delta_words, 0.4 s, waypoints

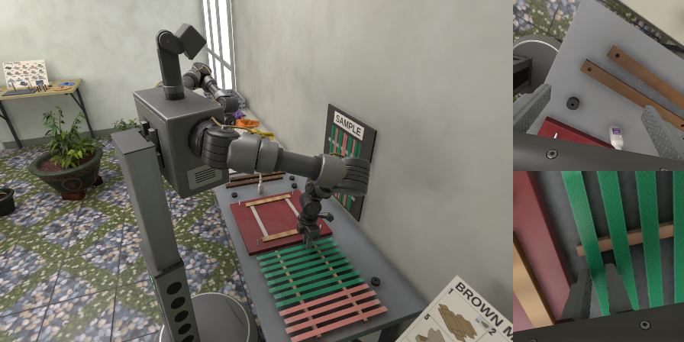R 185 883 894, 1 100 0, 30 0 -95, 18. L -162 731 1383, 0 100 0, 82 0 57, 110. Base. Camera 908, -1 51 86, 100 3 0

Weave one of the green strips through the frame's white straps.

R up 30 away 10 tipaway 0 close 1 L right 0 tipaway 0 B500500500
